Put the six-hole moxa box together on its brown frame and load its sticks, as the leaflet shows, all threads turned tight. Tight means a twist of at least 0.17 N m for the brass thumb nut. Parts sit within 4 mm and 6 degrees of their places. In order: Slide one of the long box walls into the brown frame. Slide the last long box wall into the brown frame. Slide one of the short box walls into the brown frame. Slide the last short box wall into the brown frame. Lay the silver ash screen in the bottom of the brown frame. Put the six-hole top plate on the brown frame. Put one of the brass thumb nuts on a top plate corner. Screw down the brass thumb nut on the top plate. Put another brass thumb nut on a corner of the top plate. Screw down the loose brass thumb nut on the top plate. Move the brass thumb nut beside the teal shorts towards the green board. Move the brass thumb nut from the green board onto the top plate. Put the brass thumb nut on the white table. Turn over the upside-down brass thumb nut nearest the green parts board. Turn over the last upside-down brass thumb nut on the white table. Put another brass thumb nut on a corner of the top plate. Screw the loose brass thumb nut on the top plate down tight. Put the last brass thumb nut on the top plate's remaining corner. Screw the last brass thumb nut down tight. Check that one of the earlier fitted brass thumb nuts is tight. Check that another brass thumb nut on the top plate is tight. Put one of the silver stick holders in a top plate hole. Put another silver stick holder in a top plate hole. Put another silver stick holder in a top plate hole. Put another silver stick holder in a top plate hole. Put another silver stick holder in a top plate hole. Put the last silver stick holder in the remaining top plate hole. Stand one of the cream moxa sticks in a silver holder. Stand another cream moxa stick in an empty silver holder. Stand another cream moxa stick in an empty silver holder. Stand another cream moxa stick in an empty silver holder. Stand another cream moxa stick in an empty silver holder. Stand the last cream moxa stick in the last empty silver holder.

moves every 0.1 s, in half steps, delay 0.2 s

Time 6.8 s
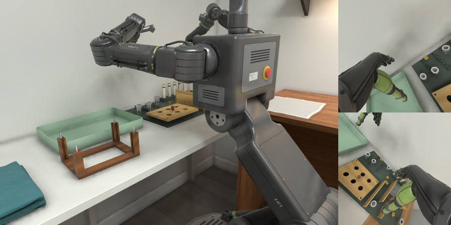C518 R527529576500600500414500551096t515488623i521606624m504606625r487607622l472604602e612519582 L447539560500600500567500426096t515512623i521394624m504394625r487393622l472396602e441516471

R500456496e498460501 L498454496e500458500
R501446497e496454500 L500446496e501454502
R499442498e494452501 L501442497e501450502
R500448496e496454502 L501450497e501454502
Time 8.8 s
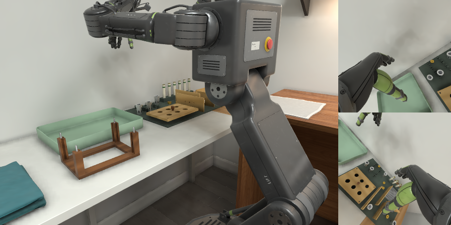C518 R520505574500600499412500547096t515488623i521606624m504606625r487607622l472604602e603496584 L441516554500600500570500429096t515512623i521394624m504394625r487393622l472396602e439492464

B505527568
B506528573
B506529574
B505529574
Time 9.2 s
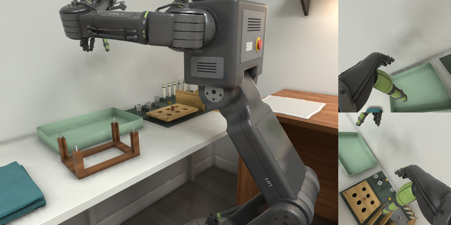C518 R490505559500600500404500529096t515488623i521606624m504606625r487607622l472604602e571496584 L416516524500600500582500443096t515512623i521394624m504394625r487393622l472396602e431492436

B505527569
B505525564
B505521554
B504517544
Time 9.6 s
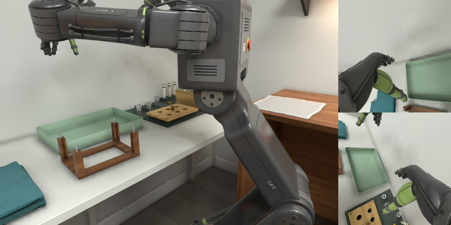C518 R460505534500600500400500507096t515488623i521606624m504606625r487607622l472604602e533496577 L396516484500600501593500463096t515512623i521394624m504394625r487393622l472396602e429492402

B503512532
B501507519
hold
hold
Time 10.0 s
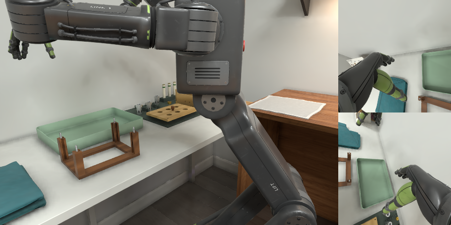C518 R444505515500600500400500493096t515488623i521606624m504606625r487607622l472604602e510496569 L387516457500600501597500476096t515512623i521394624m504394625r487393622l472396602e432492381

hold
hold
hold
hold
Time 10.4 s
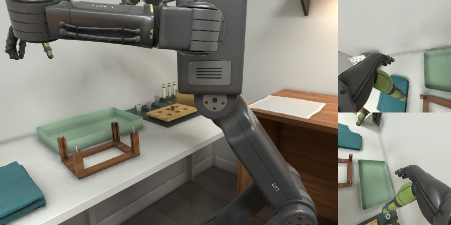C518 R443505515500600500400500492096t515488623i521606624m504606625r487607622l472604602e509496568 L387516456500600500597500477096t515512623i521394624m504394625r487393622l472396602e433492379

hold
hold
hold
R518510518500494500500t500508501i500493501m500492500r500492500l500494503 L516496474500498500500
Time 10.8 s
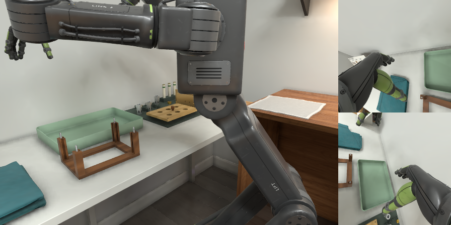C518 R443505514500600500400500492096t515488623i521606624m504606625r487607622l472604602e509496568 L387516455500600500597500477096t515512623i521394624m504394625r487393622l472396602e433492379

R535522541500490500500t500512501i500488501m500488500r500488500l500491505 L530494447500496500500
R552534557500486500500t500513501i500486501m500488500r500488500 L543490425500494500500
R561544566500482500500t500512500i500489500m500488500r500488500l501494503 L553490412500494500500
R563548569500480500500t500512500i500489500m500488500r500488500l501491503 L554490406500492500500
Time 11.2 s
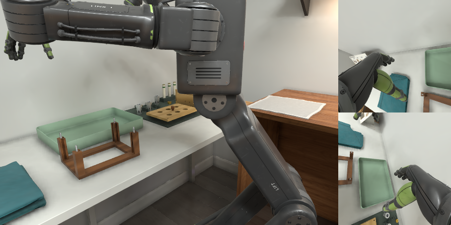C518 R446508519500600500401500489088t515495624i521598626m504599625r488599622l472599605e516498570 L390516450500600500598500479096t515512623i521394624m504394625r487393622l472396602e433493374

R563550569499480498500t500512500i500489500m500488500r500488500l501490502 L552490406499492498500
R561550570499482498500t500512500i500489500m500488500r500488500l500488501 L552490406499492498500e535498418
R559552571498482501500t500511500i500488500m500488500r500488500l499493499 L552490406499492498500
R561552570498480501500t500509500i500488500m500488500r500488500l499495498 L553490405499492498500
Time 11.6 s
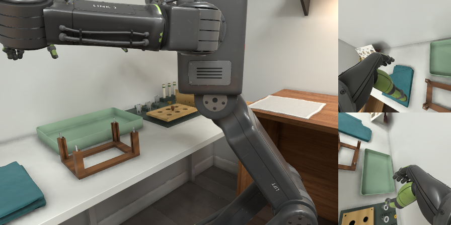C518 R460519535500600500403500475058t515510624i521583626m504584625r488584622l473586610e545500572 L401514431499600500599501484096t515512623i521394624m504394625r487393622l472396602e438494356

R561550570500480500500t500509500i500494500m500495500r500495500l499492499e573484471 L553490405499494498500
R559550569500482500500t500503500i500495500m500495500r500495500l500494500e558490474 L553490405499494498500
R559550569500482500500t500503500m500496500r500497500l500494500e547494477 L553490407501492497500
R560552568500480500500t500503499i500496499m500498499l500496500 L553490407501492497500
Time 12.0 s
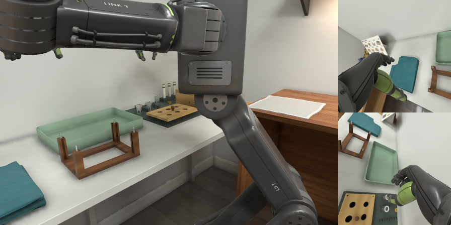C518 R472531551500600500408500461032t515523625i521569626m504570625r488570622l472576609e567495566 L413512410499600500599501490096t515512623i521394624m504394625r487393622l472396602e449494338

R561552570500480500500t501513497i500493498m500497499 L553490405499492498500
R560552568502482499500t500503499i500498499m500499499 L553490407500492500500
R559554569502480499500t500508498i500496499m500497499 L553490407500492500500
R559552569500480500500t499495502i500504501m500501501 L553490407499494498500
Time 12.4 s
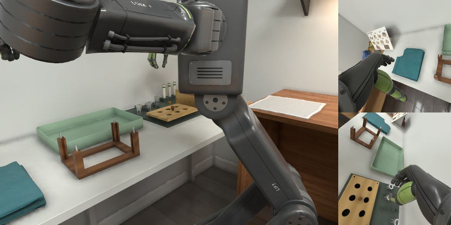C518 R485542567500600499414499449022t515529624i521564625m504567625r488567622l472570609e576494562 L424510390500600500600500496096t515512623i521394624m504394625r487393622l472396602e466495322

R557552570500482500500m500501501 L551490408499494498500
R557554570500482500500 L551490408499492498500
R556554568500482500500 L551492408499492498500e616520477
R556556568502482499500 L550492406499492498500e615524488
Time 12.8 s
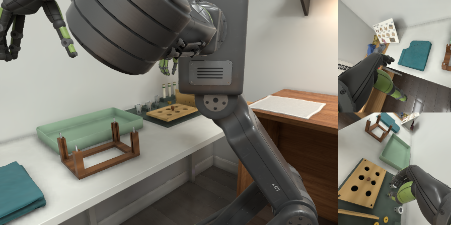C518 R498555583500600499422499438021t515529624i521565625m504566625r488567622l472569609e576495562 L436508370500600501600500501096t515512623i521394624m504394625r487393622l472396602e491498310

R554556569502480499500 L550492406500492500500
R554556569500482500500 L549492409500492500500e593532508
R550556565500484500500 L547492414499494498500
R539550552502486499500 L536494429499494498500
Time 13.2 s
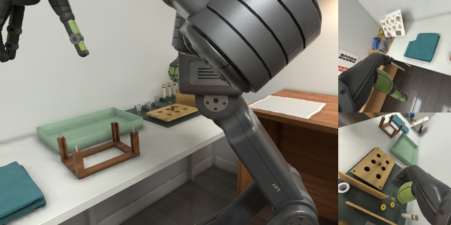C518 R511568599499600499431499427024t515528625i521566625m504566625r488567622l472569609e570498565 L448507349499600500600501507096t515512623i521394624m504394625r487393622l472396602e517502307

R525540537502490499500 L525496447e546506511
R511522519 L512498470e530498507
R503506505
hold
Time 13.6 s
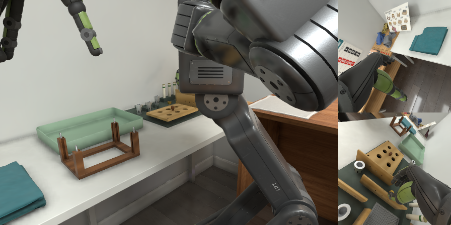C518 R520579610499600499439499421024t515528625i521566625m504566625r488567622l472569609e557502570 L457505334500600500599500511096t515512623i521394624m504394625r487393622l472396602e531507310

L497500499
R497498499502500499500
hold
L496498497
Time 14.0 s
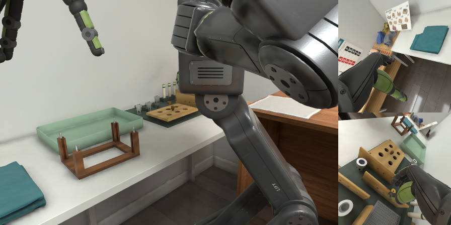C518 R521580611499600500439499421024t515528625i521566625m504566625r488567622l472569609e556502570 L458505333500600500599500511096t515512623i521394624m504394625r487393622l472396602e533507310

L494498496
L495500498
hold
hold
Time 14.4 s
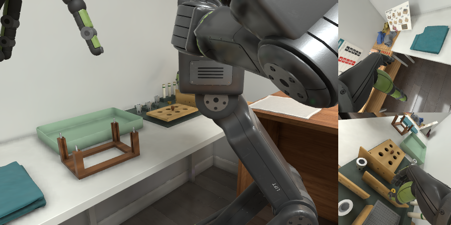C518 R521580611500600500439500421024t515528625i521566625m504566625r488567622l472569609e556502570 L457505333500600500599500511096t515512623i521394624m504394625r487393622l472396602e532507310

hold
R495510498
R492524497502502499500
R493532499
R496534500
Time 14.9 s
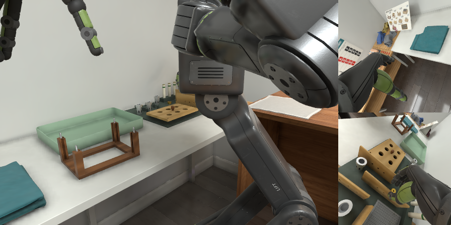C518 R520582611500600500439500421024t515528625i521566625m504566625r488567622l472569609e555502570 L457505333500600500599500511096t515512623i521394624m504394625r487393622l472396602e532507310

R497532499
R499528498
R500516500
hold
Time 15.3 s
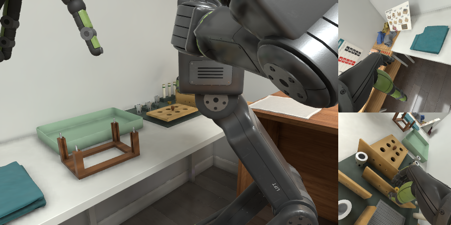C518 R520589611500600501438501421024t515528625i521566625m504566625r488567622l472569609e551505571 L457505333500600500599500511096t515512623i521394624m504394625r487393622l472396602e532507310

hold
Rt500506500i500496500m500495500r500495500l500495500
R497498499
Rt500506500i500496500m500495500r500495500l501495500
Rt500506500i500496500m500495500r500495500l501495500
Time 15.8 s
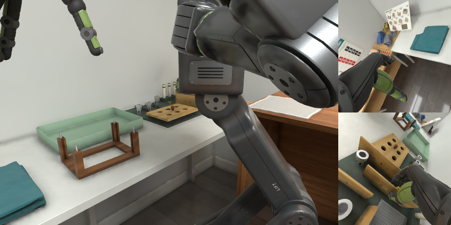C518 R520591611500600501438501421022t515529625i521566625m504565625r488566622l472568609e549506572 L457505333500600500599500511096t515512623i521394624m504394625r487393622l472396602e532507310

Rt500505500i500496500m500495500r500495500l500495500
Rt500506500i500495500m500495500r500494500l500495500
Rt500506500i500495500m500495500r500494500l500495500
Rt500504500i500495500m500495500r500494500l500495500
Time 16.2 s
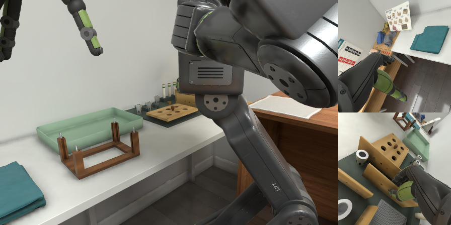C518 R520591611500600501438501421007t515537625i521560625m504558625r488559622l473561609e549506572 L457505333500600500599500511096t515512623i521394624m504394625r487393622l472396602e532507310

Rt500505498i500498499m500499499l500495500
Rt501510496i500497498
Rt501514495i500496498m500499499r500498499
Rt501514495i499493498m500497499
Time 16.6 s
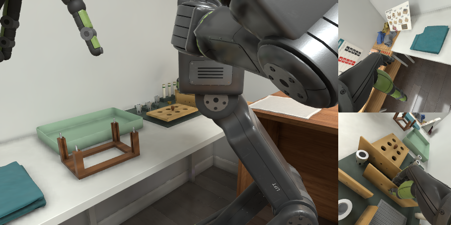C518 R520591611500600501438501421003t515538626i521557626m504555626r487553622l472555609e549506572 L457505333500600500599500511096t515512623i521394624m504394625r487393622l472396602e532507310

hold
Rt500512496i499492497
hold
hold
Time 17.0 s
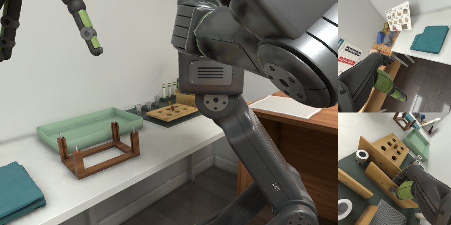C518 R520591611500600501438501421001t515540625i521558626m504555625r487552622l472553609e549506572 L457505333500600500599500511096t515512623i521394624m504394625r487393622l472396602e532507310

hold
hold
R496498500
hold
hold
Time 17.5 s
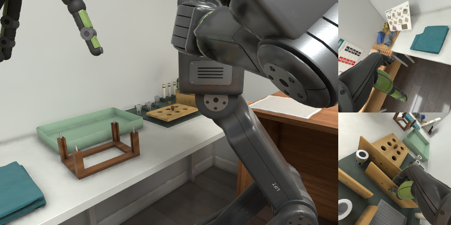C518 R520591611500600501438501421001t515540625i520558625m504555625r487552622l472553609e549506572 L457505333500600500599500511096t515512623i521394624m504394625r487393622l472396602e532507310

R497498499
hold
R497494499t499511496i500494498
R499476498t499510496
R497454495
R491432487500498500500t499509497
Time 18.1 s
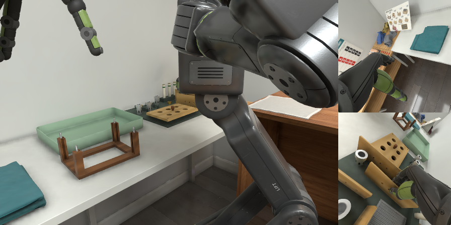C518 R519590611500600501439501421001t515540625i521558625m504555625r487552622l472553609e548506572 L457505333500600500599500511096t515512623i521394624m504394625r487393622l472396602e532507310

R481420476500492500500
R470422457500486500500m500498499
R457430439498482501500i500495499
R448440425498480501500t499508498
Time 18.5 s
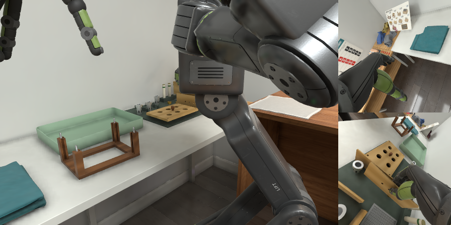C518 R517575607500600501442501419002t515540625i521558625m504555625r487552622l472553609e559501570 L457505333500600500599500511096t515512623i521394624m504394625r487393622l472396602e532507310

R443452421500478500500
R442462417500476500500
R441470415497476499500i500495498
R438476415497476499500
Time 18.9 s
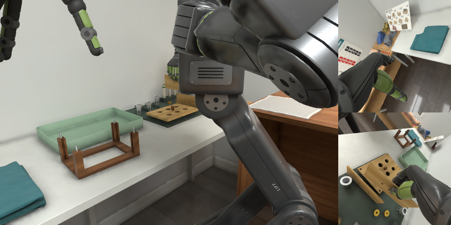C518 R506563591499600502456501410002t515539625i521558626m504555625r487552622l472553609e567498567 L457505333500600500599500511096t515512623i521394624m504394625r487393622l472396602e532507310

R438478415498474501500
R438482415498474501500t499509497
R439486412498474501500
R439488412498474501500
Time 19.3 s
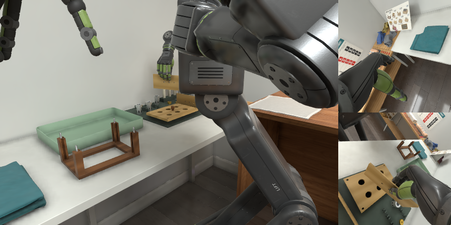C518 R493558572499600501474501403002t515539625i521558625m504555625r487552622l472553609e563499568 L457505333500600500599500511096t515512623i521394624m504394625r487393622l472396602e532507310

R439488412498474501500
R439490412500476500500
R439494412500476500500
R439496412498474501500
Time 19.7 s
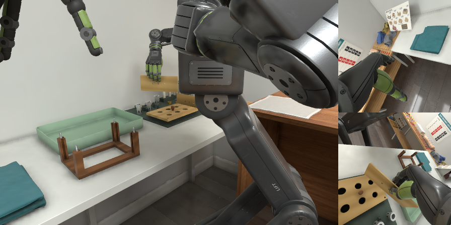C518 R480556552499600500494500400002t515540625i521558626m504555625r487552622l472553609e553501571 L457505333500600500599500511096t515512623i521394624m504394625r487393622l472396602e532507310

R439496412498474501500e407508506
R440496414500474500500
R440498414500474500500
R442500413498476501500
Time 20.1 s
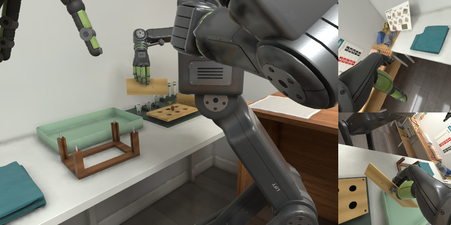C518 R466555532499600500513500401002t515540625i521558626m504555625r487552622l472553609e534503573 L457505333500600500599500511096t515512623i521394624m504394625r487393622l472396602e532507310

R442500413498476501500
R442502413500474500500e393504463
R441504415500474500500e396500455
R441504415499474503500
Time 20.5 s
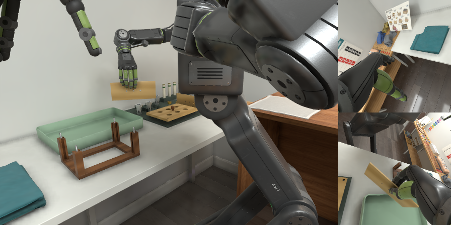C518 R453555512500600500532500405002t515540625i521558626m504555625r487552622l472553609e511506569 L457505333500600500599500511096t515512623i521394624m504394625r487393622l472396602e532507310

R442506415499474503500
R443506412500474500500
R443506412500474500500e410504417
R442508415499476503500e418500411
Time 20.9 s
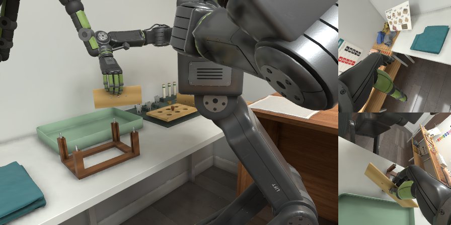C518 R440557493500600500551500414002t515540625i521558626m504555625r487552622l472553609e488507557 L457505332500600500599500511096t515512623i521394624m504394625r487393622l472396602e532507310

R443510416499476503500e426502403
R445514416500474500500e433508390
R447514419500476500500e444508385
R457516434499480503500e456506397
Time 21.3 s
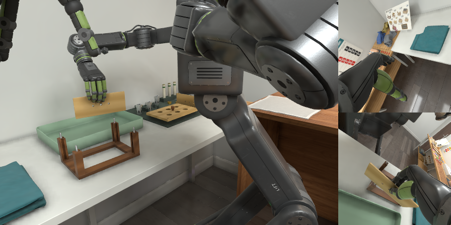C518 R427559473500600499566500425002t515540625i521558626m504555625r487552622l472553609e469508536 L457506332500600500599500511096t515512623i521394624m504394625r487393622l472396602e532507310

R471516454499486503500
R488508479501492502500
R498500496
R502498504
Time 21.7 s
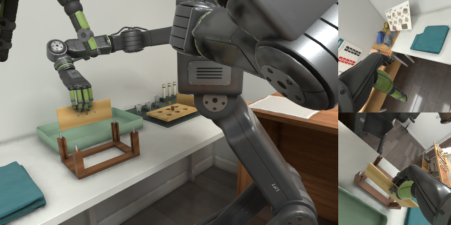C518 R419563460500600499576499435002t515540625i521558626m504555625r487552622l472553609e460510514 L456506332500600500599500511096t515512623i521394624m504394625r487393622l472396602e532507310

hold
hold
hold
hold
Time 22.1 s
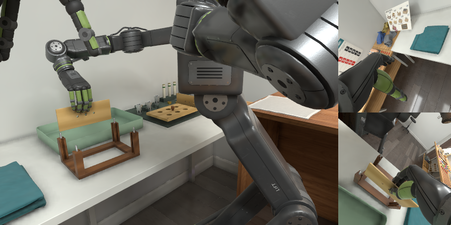C518 R418563460500600500576500435002t515540625i521558626m504555625r487552622l472553609e459510513 L457505333500600500599500511096t515512623i521394624m504394625r487393622l472396602e532507310

R506496504
hold
R504498503
hold
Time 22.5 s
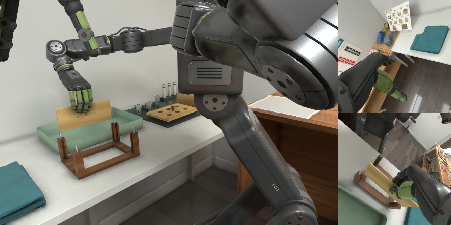C518 R419563460500600500576500435002t515540625i521558626m504555625r487552622l472553609e460510513 L457506332500600500599500511096t515512623i521394624m504394625r487393622l472396602e532507310

hold
R505506502499498503500
R511514504496496506500
R512516507496496506500
R511514508496496506500
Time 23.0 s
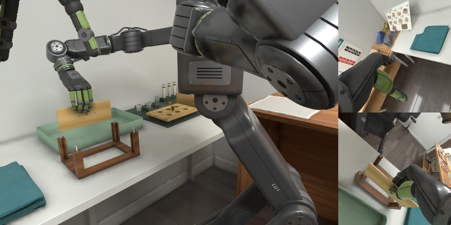C518 R419564460499600500577501436002t515540625i521558626m504555625r487552622l472553609e460510514 L456506332500600500599500511096t515512623i521394624m504394625r487393622l472396602e532507310

R506508504
hold
hold
hold
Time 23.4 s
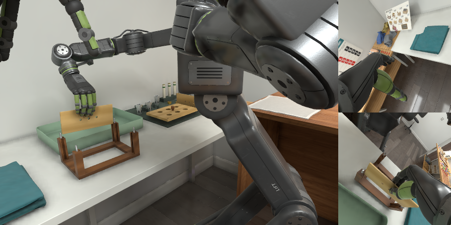C518 R420567461495600497578502438002t515540625i521558626m504555625r487552622l472553609e461512518 L457505332500600500599500511096t515512623i521394624m504394625r487393622l472396602e532507310

R501498502502498499500
R502506504
R502514504500500500500
hold
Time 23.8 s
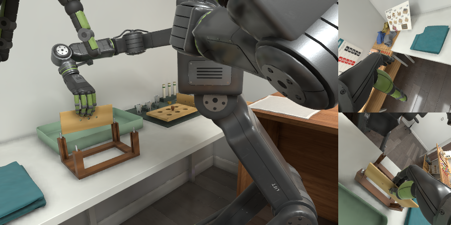C518 R420567461495600498579502438002t515540625i521558626m504555625r487552622l472553609e461512517 L457506332500600500599500511096t515512623i521394624m504394625r487393622l472396602e532507310

R503502501
hold
Rt498508497m501498499r500499500
hold
R504496503
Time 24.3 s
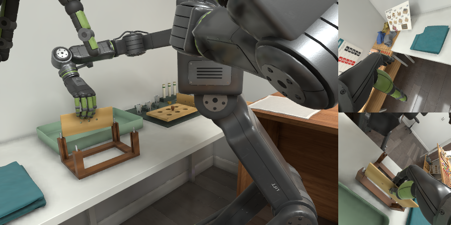C518 R420570461495600498579502438002t515540625i521558626m504555625r487552622l472553609e461513517 L457506332500600500599500511096t515512623i521394624m504394625r487393622l472396602e532507310

R504498505502500499500
R501502502505500496500
R496504497507500492500
R498502496
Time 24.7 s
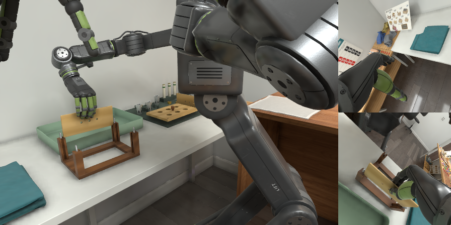C518 R421570462496600498579502438002t514539625i521558625m505555625r487552622l472553609e461513517 L457506332500600500599500511096t515512623i521394624m504394625r487393622l472396602e532507310

hold
R504498503500500500500
hold
R504500503
